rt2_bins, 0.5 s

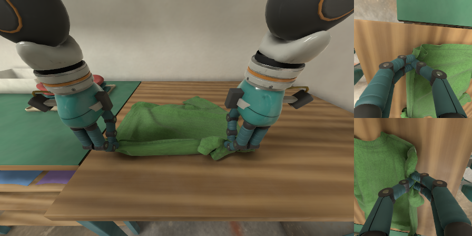R 389 -129 57, 14 0 -99, -99 -2 -14, 0, tips 0 -5 146, 12 5 147, -12 5 147. L 394 160 48, 14 0 -99, 99 1 14, 0, tips 0 4 146, 12 -3 146, -12 -7 147. Base. Head 0 36. Camera 196 0 259, 81 0 -58, 0 -100 0

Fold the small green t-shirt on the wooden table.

0 145 128 142 128 138 126 255 128 128 128 128 128 128 128 128 128 141 128 140 128 138 128 255 128 128 128 128 128 128 128 128 128 128 128 128 128 128
